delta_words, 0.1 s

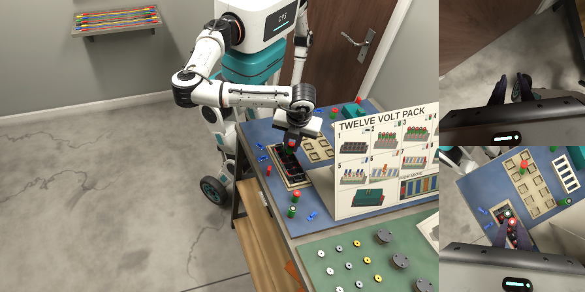R 236 719 649, 10 96 25, 92 0 -38, 21. L 422 1303 1338, 0 100 0, -13 0 -99, 30. Base. Camera 1672, 0 74 67, 100 0 0

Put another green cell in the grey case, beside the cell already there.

R down 4 tipaway 0 close 21 L right 0
